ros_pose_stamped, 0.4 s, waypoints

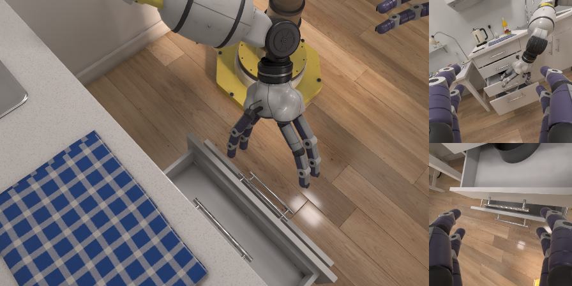R 715 -338 141, 58 -7 -81, -68 -60 -43, 202, tips 29 -117 235, 29 118 234, -29 117 235, -29 -117 235. L 621 2 453, 38 -91 -18, -88 -29 -36, 202, tips 29 117 235, 29 -117 234, -29 -117 234, -29 117 234. Camera 1001 -599 985, -40 13 -91, 25 97 3
right_pose: {position: {x: 0.7147, y: -0.3381, z: 0.1410}, orientation: {x: -0.846, y: 0.437, z: -0.286, w: 0.104}}
right_gripper: {position: 0.2017}
right_thumb: {thumb_x: 0.0295, thumb_y: -0.1167, thumb_z: 0.2346}
right_index: {index_x: 0.0295, index_y: 0.1175, index_z: 0.2343}
right_middle: {middle_x: -0.0295, middle_y: 0.1165, middle_z: 0.2346}
right_ring: {ring_x: -0.0295, ring_y: -0.1166, ring_z: 0.2346}
left_pose: {position: {x: 0.6206, y: 0.0022, z: 0.4534}, orientation: {x: 0.547, y: -0.540, z: 0.589, w: 0.248}}
left_gripper: {position: 0.2017}
left_thumb: {thumb_x: 0.0294, thumb_y: 0.1169, thumb_z: 0.2345}
left_index: {index_x: 0.0295, index_y: -0.1169, index_z: 0.2345}
left_middle: {middle_x: -0.0295, middle_y: -0.1169, middle_z: 0.2345}
left_ring: {ring_x: -0.0295, ring_y: 0.1169, ring_z: 0.2345}

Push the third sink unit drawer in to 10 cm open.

right_pose: {position: {x: 0.7319, y: -0.3716, z: 0.1249}, orientation: {x: -0.848, y: 0.437, z: -0.281, w: 0.105}}
right_thumb: {thumb_x: 0.0295, thumb_y: -0.1166, thumb_z: 0.2347}
right_index: {index_x: 0.0295, index_y: 0.1172, index_z: 0.2344}
right_middle: {middle_x: -0.0295, middle_y: 0.1163, middle_z: 0.2347}
right_ring: {ring_x: -0.0295, ring_y: -0.1163, ring_z: 0.2347}
left_pose: {position: {x: 0.6208, y: 0.0016, z: 0.4529}, orientation: {x: 0.548, y: -0.540, z: 0.589, w: 0.248}}
